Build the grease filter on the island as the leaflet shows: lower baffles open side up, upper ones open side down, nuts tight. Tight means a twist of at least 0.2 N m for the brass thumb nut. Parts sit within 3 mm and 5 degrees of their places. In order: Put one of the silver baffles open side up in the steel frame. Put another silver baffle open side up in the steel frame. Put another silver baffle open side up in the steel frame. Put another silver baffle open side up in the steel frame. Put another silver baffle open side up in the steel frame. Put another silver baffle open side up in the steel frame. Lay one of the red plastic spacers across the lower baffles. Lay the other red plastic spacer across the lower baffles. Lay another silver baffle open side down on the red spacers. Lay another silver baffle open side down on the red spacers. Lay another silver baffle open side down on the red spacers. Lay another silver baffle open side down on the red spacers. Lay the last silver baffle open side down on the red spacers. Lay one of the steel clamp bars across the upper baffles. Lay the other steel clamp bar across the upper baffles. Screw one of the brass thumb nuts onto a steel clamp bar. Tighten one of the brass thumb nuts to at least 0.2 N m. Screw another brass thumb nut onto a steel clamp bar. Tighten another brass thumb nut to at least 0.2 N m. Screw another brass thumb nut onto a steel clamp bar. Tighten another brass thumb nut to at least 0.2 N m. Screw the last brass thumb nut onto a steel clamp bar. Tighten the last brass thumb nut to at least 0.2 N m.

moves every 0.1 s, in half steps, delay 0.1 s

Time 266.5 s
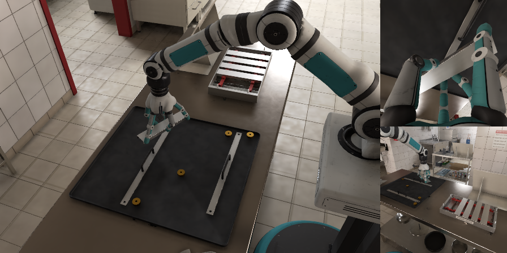C544 R469706476498600499440500580039t500472646i596468642m515522646r485523646l409470645e552593440

R576496576500528500500m500489496r500488495
R576498576500530500500
R577498577500530500500
R577498577500528500500
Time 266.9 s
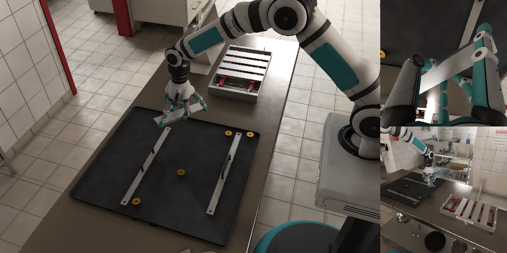C544 R485706492497600499459500591039t500471647i596468642m516522646r485522646l409470645e560588447

R576498576500528500500
R576498576499530502500
R576498576499530502500
R576498576500528500500m500490497r499488497
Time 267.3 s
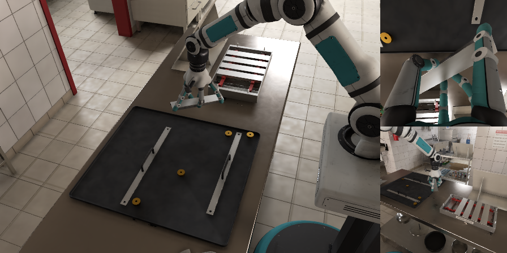C544 R501706509496600498480501598039t500471647i596468642m516522646r485522646l409470645e567586454

R576496576502528501500
R577498574502528501500
R577498574500530500500
R576498576500530500500
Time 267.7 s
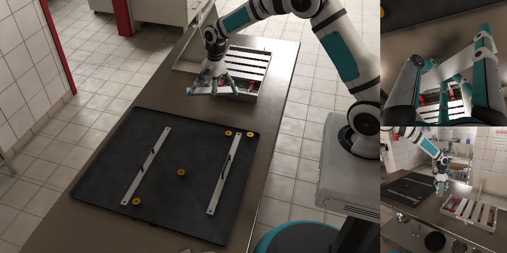C544 R517706525495600500502501600039t500471647i596468642m516522646r484522646l409470645e575586461

R576498576502528501500
R575498573502528501500
R572498569500528500500
R564500563500526500500
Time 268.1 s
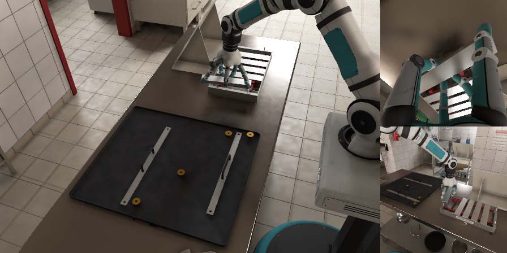C544 R531706540494600501520501598039t500471647i597468642m516522646r484522647l409470645e580587466

R554504553503520499500
R540512536503514499500
R525520522502510501500m501490497r498487496
R512522511500506500500
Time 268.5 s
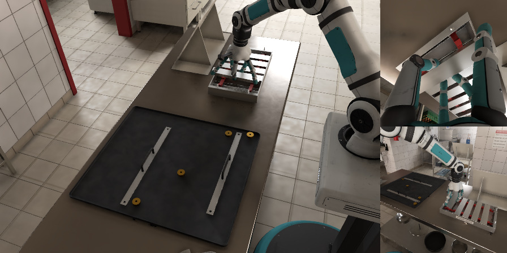C544 R541708550494600502534500594039t500471647i597468642m516522646r484522647l409470645e584591472

R504518502
R501508498
R502502496
hold
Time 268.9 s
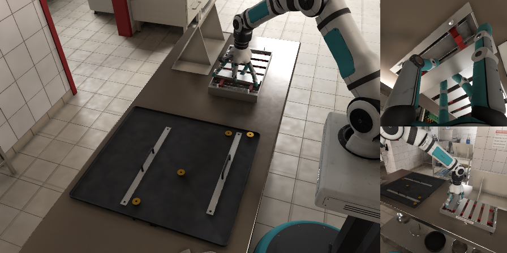C544 R542712551495600502535500594039t500471647i597468642m516522646r484522647l409470645e584593474

hold
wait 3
R498498495
hold
hold
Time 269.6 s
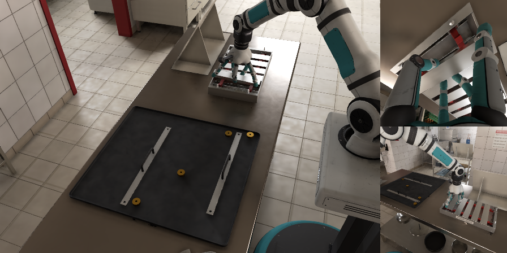C544 R542712551495600502535500594039t500471647i597468642m516522646r484522647l409470645e584593474

hold
R501500498502500501500m502490497r498487496
R503502499504498502500
R503508499
R501510498
